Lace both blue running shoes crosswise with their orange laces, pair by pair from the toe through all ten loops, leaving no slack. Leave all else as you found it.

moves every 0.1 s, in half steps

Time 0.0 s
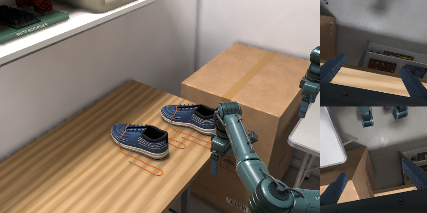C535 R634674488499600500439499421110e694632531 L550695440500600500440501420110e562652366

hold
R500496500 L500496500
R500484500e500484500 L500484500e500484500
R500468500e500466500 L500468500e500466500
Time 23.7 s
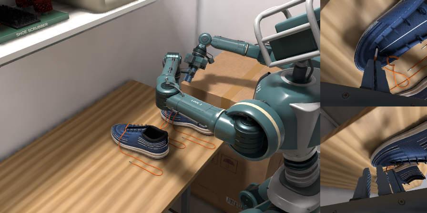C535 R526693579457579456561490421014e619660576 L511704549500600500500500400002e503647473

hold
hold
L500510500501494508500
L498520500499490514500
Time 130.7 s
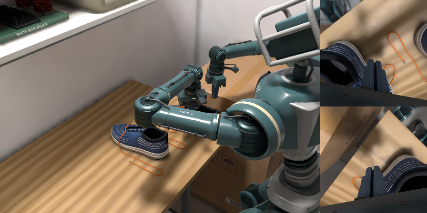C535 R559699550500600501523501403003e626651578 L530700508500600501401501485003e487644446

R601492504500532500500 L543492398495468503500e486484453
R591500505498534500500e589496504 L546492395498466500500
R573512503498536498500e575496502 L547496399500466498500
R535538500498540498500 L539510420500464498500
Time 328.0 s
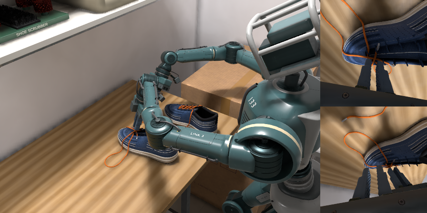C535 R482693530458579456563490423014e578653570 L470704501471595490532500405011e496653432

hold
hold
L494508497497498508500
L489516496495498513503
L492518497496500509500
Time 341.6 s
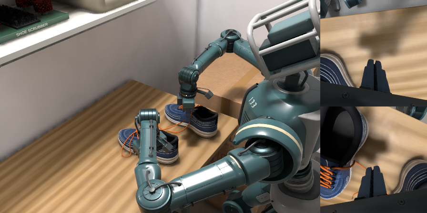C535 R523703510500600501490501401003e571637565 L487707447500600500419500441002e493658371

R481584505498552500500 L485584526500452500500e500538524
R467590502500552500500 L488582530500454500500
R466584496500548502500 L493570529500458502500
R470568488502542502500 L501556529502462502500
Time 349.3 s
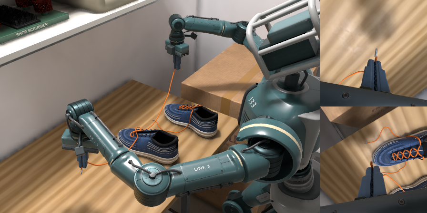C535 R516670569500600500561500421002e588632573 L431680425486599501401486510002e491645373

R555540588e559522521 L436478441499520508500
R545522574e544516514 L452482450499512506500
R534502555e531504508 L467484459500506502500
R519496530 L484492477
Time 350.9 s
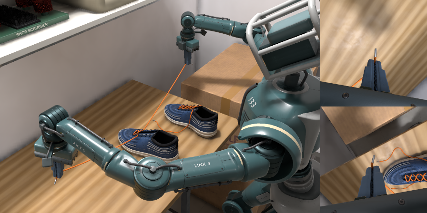C535 R528674588500600501561500421002e600634576 L418675411483598502404483520002e491641374

R504498509 L496496491
R500500500 L500500500
hold
hold
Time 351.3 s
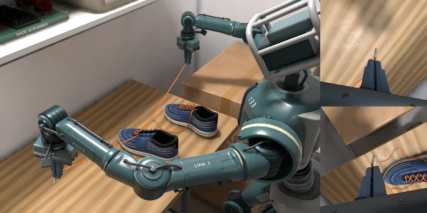C535 R528674588500600501561500421002e600635576 L418675411483598502404483520002e491641374

hold
hold
hold
hold
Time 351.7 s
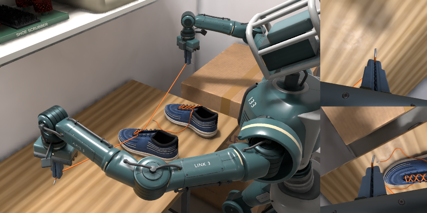C535 R528674588501600501561500421002e600635576 L418675410483598502404483520002e491641374

hold
hold
hold
hold
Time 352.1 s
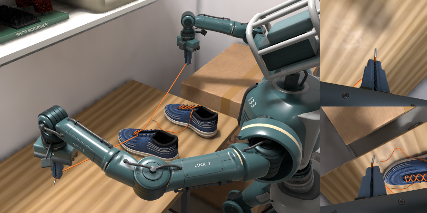C535 R528674588501600501561500421002e600635576 L418675410483598502404483520002e491641374

R480454474516506523500 L512502533
R460410444530514544500 L524502568
R451394424532518559500 L533502583502502500500
R446406419527520562500 L532502581504500499500
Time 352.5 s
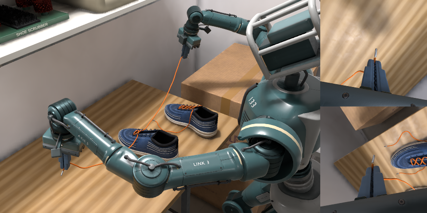C535 R521659578475595519550529419002e605632577 L422675422482598502404482520002e490642377

R440422407517522564500e503482496 L531504583
R434442396503524560500e481482494 L529504583502500498500
R431472390486524542500e446478486 L530504581504502499500
R425498386470524521500 L529504583
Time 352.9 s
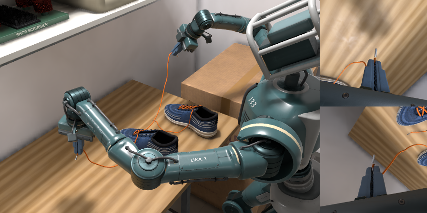C535 R508646556444577530519547414002e600627575 L429676439484599505403483520002e489643385

R424522394463526503500 L530504581502500498500
R426540407459530490500 L530502581502500498500e496492546
R424560425462538477500 L530502581
R426572439466542465500 L530502579504500499500
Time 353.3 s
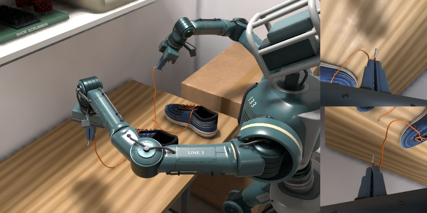C535 R491654536455587518499520402002e577625566 L436676457484599506403483520002e488642395

R430578452469544460500 L527506572
R436578460473544460500 L524506566507500497500
R446576460476548465500 L526508558509502496500
R454574453479554472500 L527512550512502492500
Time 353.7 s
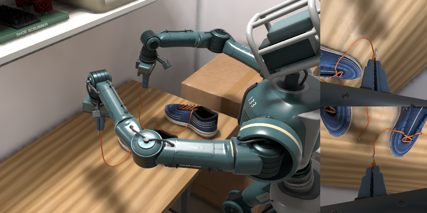C535 R477671526487599507469503405002e553631548 L442678471487599511403485519002e488643403

R463570446483558481500e438528417 L525518539516502489500
R474564442490562488500 L523520529521502486500
R485558438495564495500 L522524512526502482500
R492556435498564500500 L520528502528502481500
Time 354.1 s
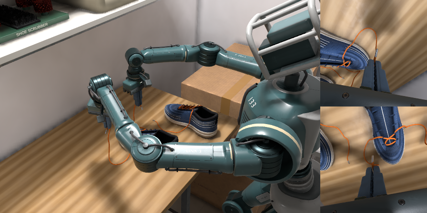C535 R471685514500600500431500428002e543637533 L447682477497597525402492519002e488649402

R495554440500558502500 L518532491533502478500
R497550449500548500500 L519534485535502476500e504546444
R498542465500532500500 L518534481535504474500
R498536479 L518532481535504476500
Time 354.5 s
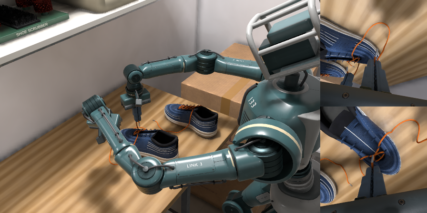C535 R470696503500600500410500456002e541643528 L451689475514587548402505520002e489659391

R498522489 L513522486524502482500
L505508493510500492500
R500500500
hold
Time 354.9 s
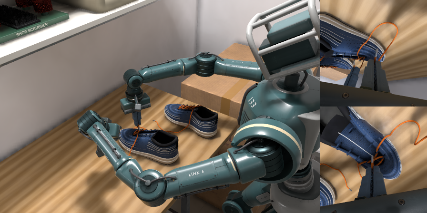C535 R470699501500600500410500457002e541645527 L453692473522579557403511522002e491664387

hold
R500500500500502500500
hold
hold
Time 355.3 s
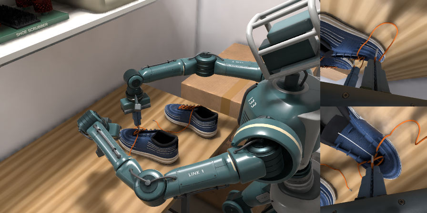C535 R470699501500600500409500458002e541645527 L453692473521579557403511522002e490664387

hold
hold
R500500500498498500500
R499504496488490500500
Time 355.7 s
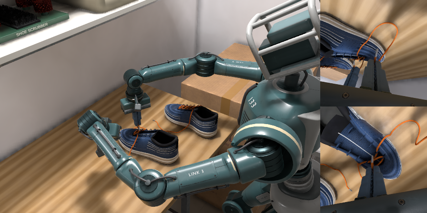C535 R470699501500600499409500458002e541645527 L453692473521579557403511522002e490664387

R498510491478482498500
R498514491474478497500
R498514489472476497500
R498512489472476497500
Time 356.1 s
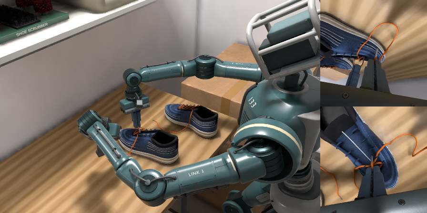C535 R470701500503598482417492445002e541649528 L453692473521579557403511522002e490664387

R500510490474478495500
R499506494484486497500
hold
hold
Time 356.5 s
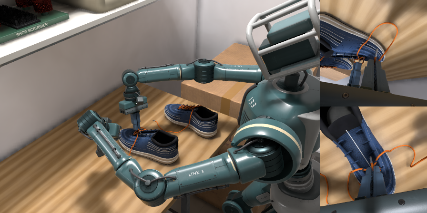C535 R469703498507595470423487438002e540651524 L453692473521579557403511522002e490664387

hold
hold
R499498496
R499498492
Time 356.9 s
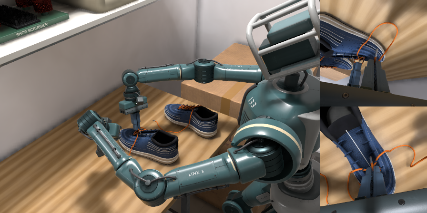C535 R469703498507595470423487438002e540651524 L453692473521579557403511522002e490664387

R504500491
R508502491
R507504493
R503504494
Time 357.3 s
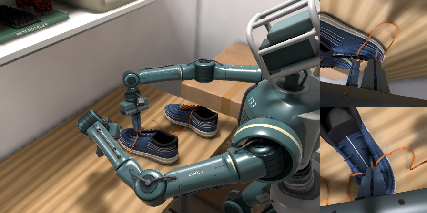C535 R470703496507595471423487438002e540651526 L453692473521579557403511522002e490664387

R501504496
R500502498502500500500
R502502502514510503500e504486513
R503502507526522505500
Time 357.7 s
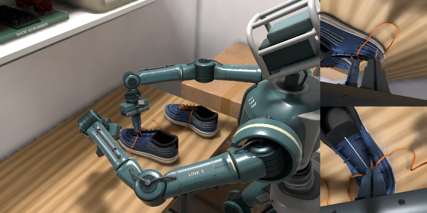C535 R471704496506596474421489439002e541651527 L453692473521579557403511522002e490664387

R503502507531526506500
R503502505531526508500
R503500505531526508500
R505500507531526508500
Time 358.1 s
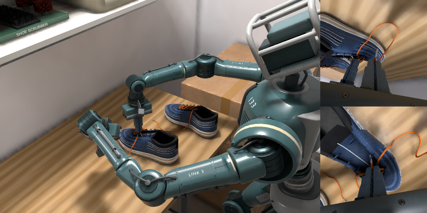C535 R471704497498600497411497454002e541647529 L453692473521579557403511522002e490664387

R505500505531526508500
R504502501531528506500
R504502501533528506500
R506500499533526508500
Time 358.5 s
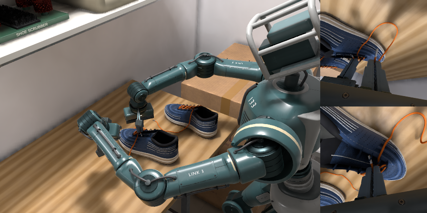C535 R472704497495598521404501473002e540644524 L453692473521579557403511522002e490664387

R506500499531526508500
R506500499529524507500
R505500495518516503500
R504498491500508500500
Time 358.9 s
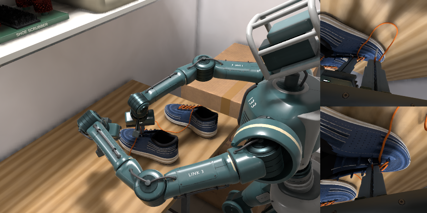C535 R474704497496591540401500489002e538643516 L453692473521579557403511522002e490664387

R503502492480506498500
R503506494466510498500
R501506494458512498500
R501504494460510499500e510510543
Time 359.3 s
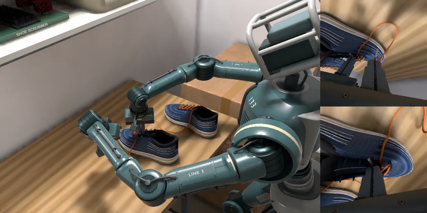C535 R474705495499598520400500496002e539645522 L453692473521579557403511522002e490664387

R501502496474506499500
hold
hold
hold
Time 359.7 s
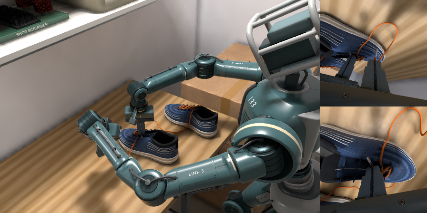C535 R474705495500600509400500499002e540646526 L453692473521579557403511522002e491664387

hold
R500500502500500500510
R500500500500500500506
hold
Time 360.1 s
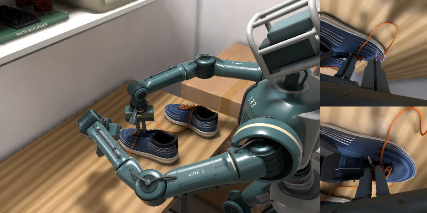C535 R474705495500600509400500499008e540646526 L453692473521579557403511522002e491664387

R500500500
hold
R500490500502498498500
R500482502504498499500
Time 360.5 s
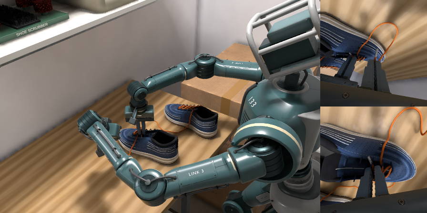C535 R474705495500600509400500498007e540646525 L453692473521579557403511522002e491664387

R499484504514492501500
R499488508524486502500
R496490509528484503500
R496492509526486501504
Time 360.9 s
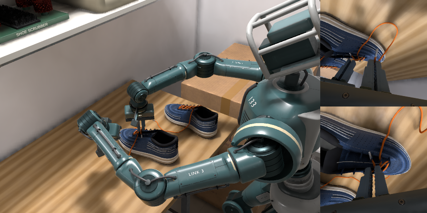C535 R474702496498597524400500490007e539643522 L453692473521579557403511522002e491664387

R499496506518490501500
hold
hold
hold
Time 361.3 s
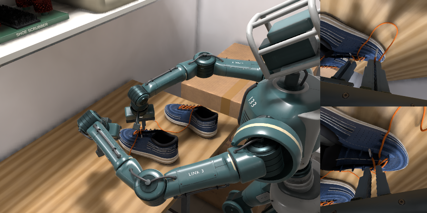C535 R474701497496595531401500486011e539642521 L453692473521579557403511522002e491664387

hold
hold
R500500500
hold
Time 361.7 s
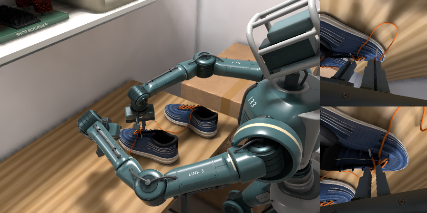C535 R474701497496595531401500486011e539642521 L453692473521579557403511522002e491664387

hold
hold
hold
hold
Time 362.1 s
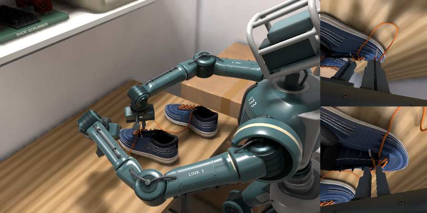C535 R474701497496595531401500486011e539642521 L453692473521579557403511522002e491664387

hold
hold
hold
hold
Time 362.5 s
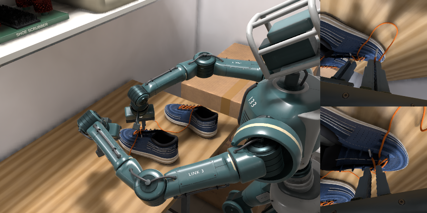C535 R474701497496595531401500486011e539642521 L453692473521579557403511522002e491664387

hold
hold
R500502500502502500503
R497508504508506501500
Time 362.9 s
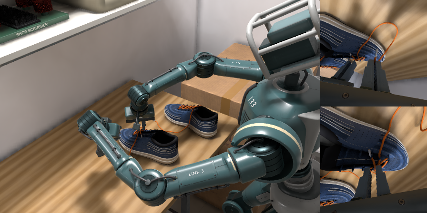C535 R474701497496595532401500486012e539642520 L453692473521579557403511522002e491664387

R495516507512512500497
R495518503510510500500
R498516502
hold
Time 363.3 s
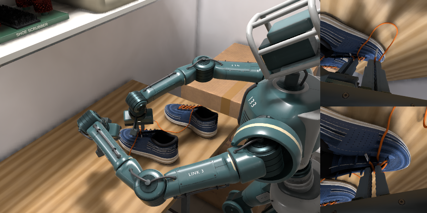C535 R473705498498593538400501492009e538644516 L453692473521579557403511522002e491664387

R500502502500500502491
R500500500
hold
R503498496
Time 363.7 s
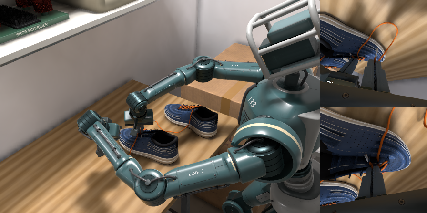C535 R473705498497593538400500492002e538644517 L453692473521579557403511522002e491664387

R505498495496500499500
R506500491484502499500
R504504489470506498500
R505506487460510497500e509508538
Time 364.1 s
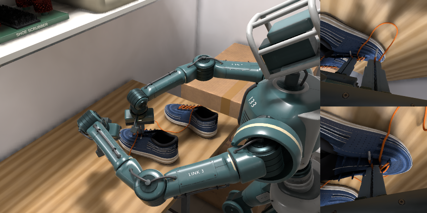C535 R474705496498596527400500494002e539645520 L453692473521579557403511522002e491664387

R503506486462508497500e510508534
R501502492476506498500
R501502496492502499510
R500500498500500500507
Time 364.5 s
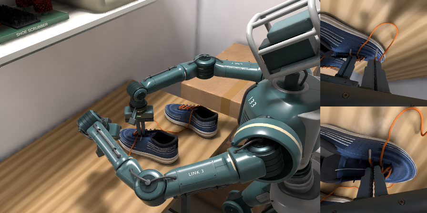C535 R474705495501600509400501499009e540646525 L453692473521579557403511522002e490664387

hold
R500492500
R500482500504498501500
R499482504514492501500
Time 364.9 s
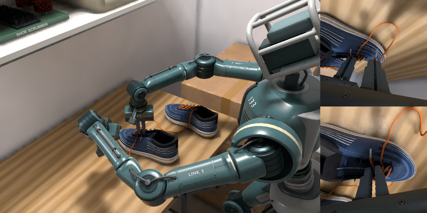C535 R474704495500599510400501498008e540645525 L453692473521579557403511522002e491664387

R497486508522488502500
R494488509528486503500
R496490509528484503503
R497494506518490501500
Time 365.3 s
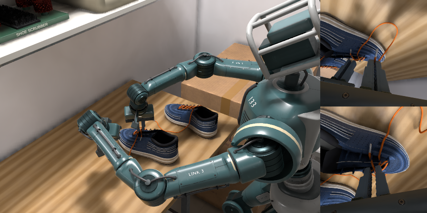C535 R474701496497596528401500488011e539642521 L453692473521579557403511522002e490664387

hold
hold
hold
hold
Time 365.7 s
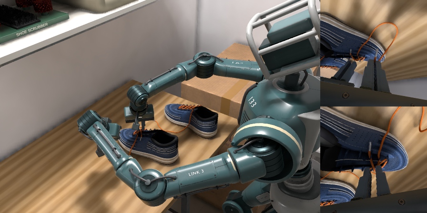C535 R473701497496595531401500487011e539642520 L453692473521579557403511522002e490664387

R506488511500488500503
R509478526500472500500 L500500502498498500500
R514476543498458500500 L504502509494484497500
R518484554498446498500e536480582 L507502518489468494500
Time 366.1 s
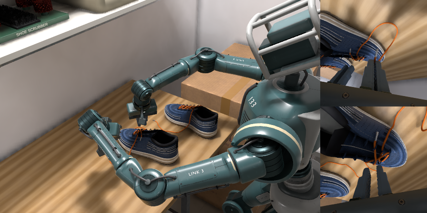C535 R475697501490595529405500469014e542639529 L453692474520580557402512517002e490664387

R522486559500440498500e542480583 L509504526479448490500
R522488557500440500500e546484580 L512502533474434487500
R520488555498440500500 L516502534474428485500
R521488551498440500500 L518502534475426483500
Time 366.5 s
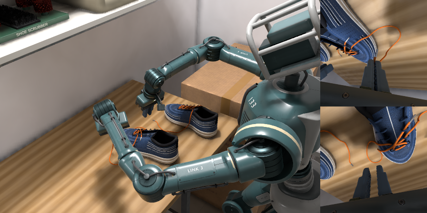C535 R480694514478595522428500430014e552636546 L456692480504588547406520471002e490661390

R518488544497442504500 L518504532473426483500
R515492537497442506500 L518504532472426485500
R511496528496442509500 L518502532472426485500e497470569
R508496522496442511500e552510546 L521502530475424483500
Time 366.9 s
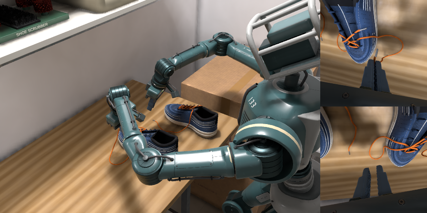C535 R483692522467594509465496407014e563637559 L460694487495596527439518423002e488656402

R508496514494442513500e553512542 L523502531474426485500
R507498507493442515500e552516538 L525504531474428485500
R505500505493442517500 L525506529476438487500
R505498505493442517500 L524508525482452488500
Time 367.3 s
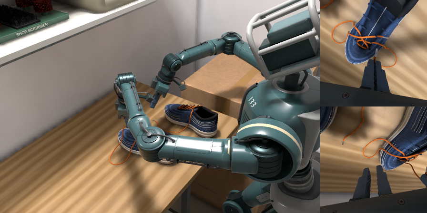C535 R485692524456589488508490401014e574641567 L465694493497600506486505401002e491652419

R508498503491442517500 L521512520489470494500
R508498503491442517500 L519518518494484497500
R508498503493442517500 L519522516
R509498504493446517500 L517520515500498500500
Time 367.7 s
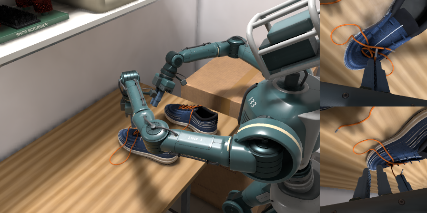C535 R486691525456582464549489414014e581648571 L469698497500600500502500400002e494653426

R506498503496466511500 L511512508
R502500502 L504506503
R500500498500498500500
L500500500
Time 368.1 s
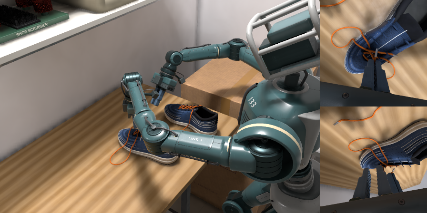C535 R487691526458579456562490422014e582650572 L471700498500600500502500400002e494654427

hold
hold
hold
hold
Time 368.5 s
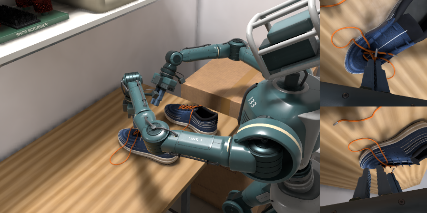C535 R487691526458579456562490422014e582650572 L471699498500600500502500400002e494654427

hold
hold
hold
hold
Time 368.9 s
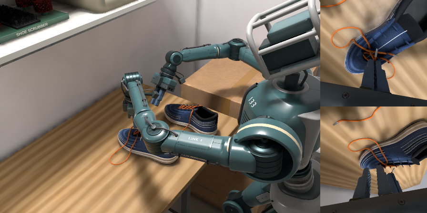C535 R487691526458579456562490422014e582650572 L471699498500600500502500400002e494654427

L502508502500498500500
L503514505500496502500
L505518505500496502500
L504514503502496502500
